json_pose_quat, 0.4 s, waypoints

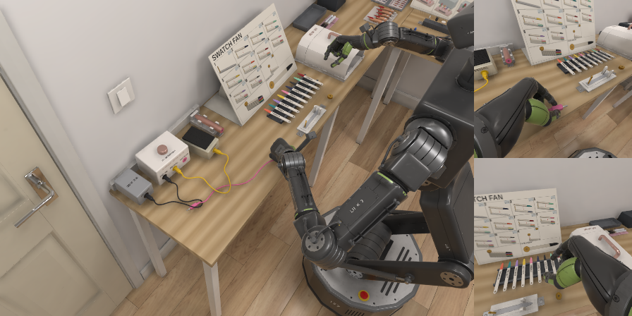R 463 -224 185, 29 53 -80, 88 -48 0, 17, tips 15 25 125, 15 70 126, 6 43 74, -10 40 66, -21 39 60. L 399 126 37, -13 -59 -80, -98 20 1, 1, tips 15 -35 125, 16 -58 126, 7 -45 63, -10 -43 56, -22 -42 51. Base. Camera 64 928 1119, 35 -49 -80, -81 -59 1
{"right": {"position": [0.463, -0.224, 0.185], "rotation": [0.163, -0.815, -0.483, -0.275], "gripper": 0.017, "thumb": [0.015, 0.025, 0.125], "index": [0.015, 0.070, 0.126], "middle": [0.006, 0.043, 0.074], "ring": [-0.010, 0.040, 0.066], "little": [-0.021, 0.039, 0.060]}, "left": {"position": [0.399, 0.126, 0.037], "rotation": [0.250, 0.600, -0.734, 0.196], "gripper": 0.001, "thumb": [0.015, -0.035, 0.125], "index": [0.016, -0.058, 0.126], "middle": [0.007, -0.045, 0.063], "ring": [-0.010, -0.043, 0.056], "little": [-0.022, -0.042, 0.051]}, "base": [0.000, 0.000, 0.000]}

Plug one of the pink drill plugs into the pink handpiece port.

{"right": {"index": [0.015, 0.069, 0.126], "little": [-0.021, 0.039, 0.059]}, "left": {"position": [0.374, 0.104, 0.041], "rotation": [0.251, 0.598, -0.736, 0.196], "gripper": 0.000, "thumb": [0.016, -0.045, 0.122], "index": [0.017, -0.049, 0.123], "ring": [-0.010, -0.042, 0.056], "little": [-0.021, -0.041, 0.051]}}
